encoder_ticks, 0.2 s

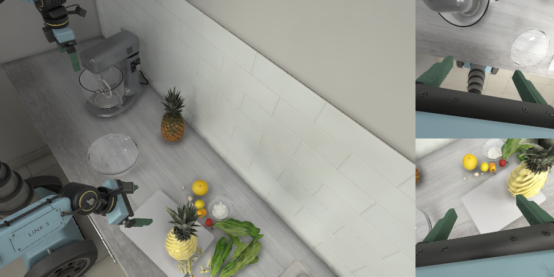R joints 42 120 -55 131 72 -35 45, 350 -507 990, 64 -12 -76, -18 -98 0, 110. L joints 124 14 -93 84 -57 98 -107, 397 15 1164, 0 0 -100, 0 -100 0, 110. Torso joints 234. Camera 216 -851 1763, 46 43 -78, 77 -62 12
2521,3415,1424,3534,2870,1648,2557,110,3463,2203,994,3008,1399,3169,825,110,234

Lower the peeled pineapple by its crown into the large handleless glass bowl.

2598,3444,1269,3518,2709,1797,2617,110,3463,2203,994,3007,1398,3169,825,110,234
